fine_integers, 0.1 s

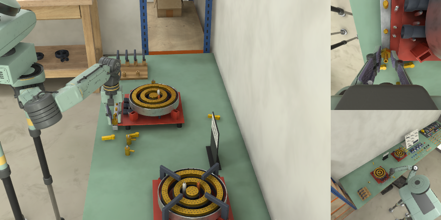R 539 73 52, 0 0 -100, 97 24 0, 24. Base. Camera 1027 -1223 1005, -17 81 -56, 98 19 -1
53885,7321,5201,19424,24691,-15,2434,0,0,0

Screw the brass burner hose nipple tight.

53901,7326,5214,25072,18934,-15,0,3,15,1
